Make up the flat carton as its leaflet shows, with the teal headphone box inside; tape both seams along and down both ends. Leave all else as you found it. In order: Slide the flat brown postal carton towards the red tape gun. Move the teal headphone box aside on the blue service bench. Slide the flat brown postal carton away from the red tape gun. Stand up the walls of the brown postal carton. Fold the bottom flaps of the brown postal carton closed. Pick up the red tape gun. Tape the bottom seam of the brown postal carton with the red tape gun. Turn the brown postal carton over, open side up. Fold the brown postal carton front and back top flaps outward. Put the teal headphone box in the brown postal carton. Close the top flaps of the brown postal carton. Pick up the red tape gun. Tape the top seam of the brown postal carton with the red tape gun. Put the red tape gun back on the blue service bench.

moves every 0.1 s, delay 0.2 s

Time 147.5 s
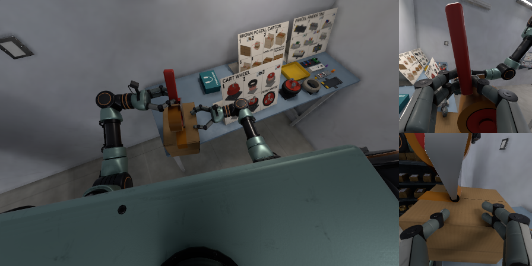C564 R495653343404525487483486598059t500462645i512538647m488538647e562625273 L474606339600499509509491401017t500518645i512482646m488486645e430622257

R499506495501496499500 L500503493501496500500 B505514482
R500506495502496499500 L501503493500497501500 B505515482
R500506494502496499500t500492500 L500503492500496501500 B506516481
R500506494501496498500 L499503491500496500500 B506516480
R499506494501496498500 L499503491501496500500 B506515480
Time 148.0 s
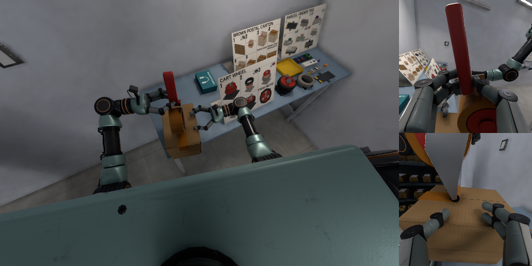C564 R494652341405524481477486596059t500462646i512538647m488538647e561624275 L474606336599499515515491402017t500518645i512482646m488486645e430624251

R500506494502496499500 L501503491501496500500 B506516479
R500506494502496500500t500491501 L502503492500496501500 B506516479
R501506494501496499500 L502503491500496501500 B506517478
R500506494501495499500 L500503491500495501500 B506517479
R500506494502495499500 L500503491500495500500 B506517479
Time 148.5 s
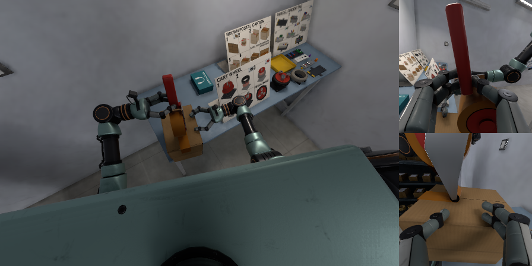C564 R494652339406524474470485594059t500462645i512538647m488538647e560623277 L475606332597499522522491403017t500518645i512482646m488486645e431626243

R500506494502495499500 L501503491500496500500 B506516479
R500506494501496499500t500491500 L502503491501496501500 B506516479
R501506494501496499500 L503503492501496501500 B506517479
R501506494502496499500t500490500 L502503492500496500500 B506516479
R501506494502495499500 L502503492500496500500 B506516479
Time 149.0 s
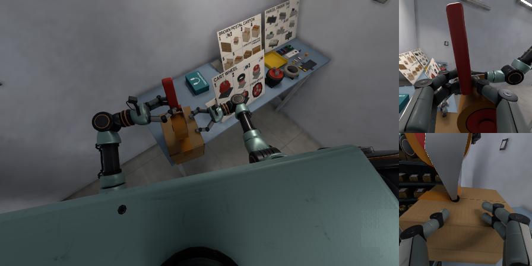C564 R495652337409525467463486592059t500462645i512538647m488538647e559622280 L475606329595499530530491405017t500518645i512482646m488486645e432627235

R501506494502495500500 L502503492500496501500 B506515481
R502506494502496500500 L503503492500496501500 B506516481
R502506494501496499500 L502503492500496501500 B506515481
R501506495501496499500 L502503492501496501500 B505514482
R501506495502496499500t500491501 L502503492501497500500 B505513483
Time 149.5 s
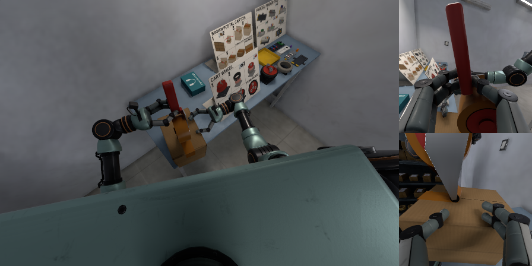C564 R495652336412524460456485589060t500461645i512538647m488538647e558622282 L476606325593499537537490408017t500518645i512482646m488486645e434628228

R502506495502497500500 L503503493500497500500 B505513483
R502506494502497500500 L503503494500497501500 B505513484
R502506495502497499500 L502503494500497501500 B504512485
R501506495502497499500 L502503494500497501500t500477490i500522490 B504511486
R501506495502497500500t500492501 L502503494500497501500 B504510487
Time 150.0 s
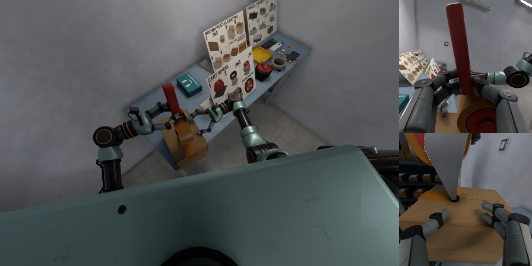C564 R495652334414525455451485586060t500461645i512538647m488538647e557621284 L477606323590499543543491410017t500518645i512482646m488486645e437628222

R502506496501497500500 L502503495 B503509488
R501506496 L502503496500498501500 B503508489
R501506496502498500500 L502503495500498501500 B503508490
R502506496502498500500 L502503495500498501500t500478491i500521491 B502507492
R501506496 L501503497 B502506493
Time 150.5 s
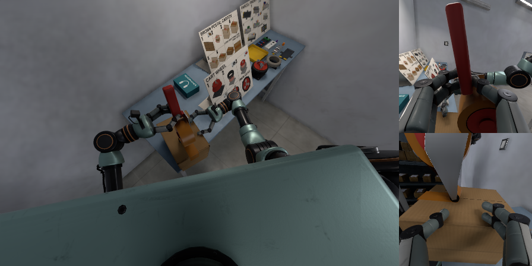C564 R496652333417525451447486583060t500461646i512538647m488538647e556620285 L478606321588499547547491412016t500518645i512482646m488486645e439627218

R501506496502499499500t500493500 L501503497501499500500 B502505494
R501506497502499500500 L502503497 B502504495
R501506497502499500500 L501503497500499501500t500480491i500520492m500510497 B501503496
Lm500509497
L501503498t500481492i500519492
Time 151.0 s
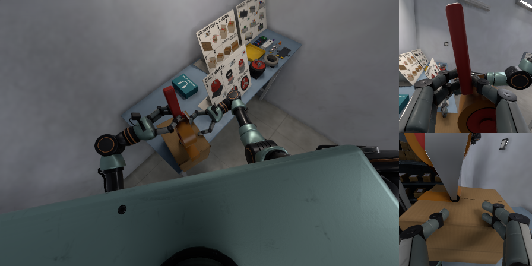C564 R496652332418525449444486582060t500461645i512538647m488538647e556620286 L479606320587498549549491413017t500518645i512482646m488486645e441627215

Rt500493501
hold
Rt500493501
hold
hold
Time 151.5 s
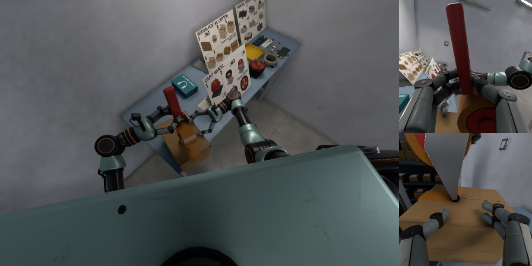C564 R496653332418525448444486582059t500461645i512538647m488538647e555620286 L479606320587499550549491414017t500518645i512482646m488486645e441627215

R500502500500500500500 L494500508506498504500
R500504500 L488501517510496507500
Rt500494500 L483502524508497505500t500482492m500508497
L481503526502499501500i500517493
Rt500501500i500498500m500498500 L479500528499500499500i500515494m500511496
Rt500506500i500495500m500496500 L479499529498500499500
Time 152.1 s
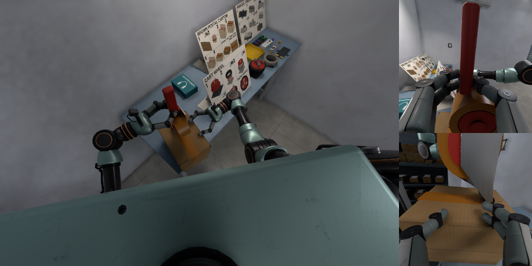C564 R496652332418524448444487582061t500459646i512538647m488538647e555619287 L473607327585499553553502415016t500518645i512484645m488484646e436627219

R499498496t500507499m500495499 L480500530497499498500
R494492494m500496499 L480500531495499497500
R483491485502500500500i500500499m500498500 L480501529495500497500
R475495477t500496501i500504500m500504501 L481498525496500497500
R477502478502500500500 L483499522495499497500t500481492m500512495
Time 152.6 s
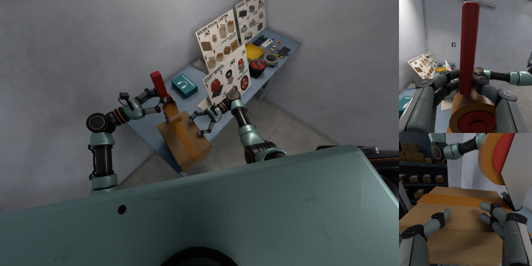C564 R494651330418525448444486582051t500465645i512533647m488534646e555620284 L463607343585499553552495415016t500517645i512484645m488484646e425626234

R486507486 L484500521493499496500
R495510493i500502500 L483502526490500493500
R500510498 L481504532487500491500
R501509500t500499500 L480508534486500491500
L480512533487499492500
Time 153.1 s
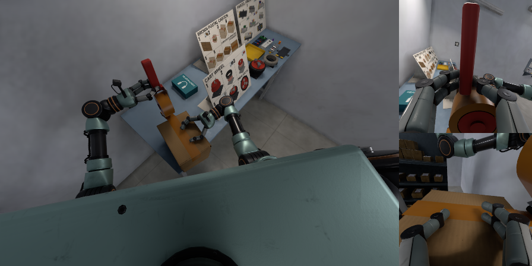C564 R486652323418525448444485581058t500462646i512537647m488538647e550623277 L453609357585499552551479417016t500517645i512484645m488484646e420623248

R501508500t500498500 L482518527487499492500
L485523522487500492500
L488526517487500492500m500514495
L491524513486499491500
L495514506485499491500
